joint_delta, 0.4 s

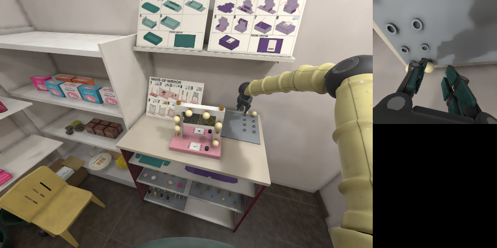R joints 114 24 30 68 99 41 -97, 1043 -358 106, 47 -24 -85, 61 78 11, 43. Torso joints 678. Base. Camera 136 4 677, 78 4 -63, 5 -100 0

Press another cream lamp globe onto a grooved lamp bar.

R456491493439476491408500 B500500500
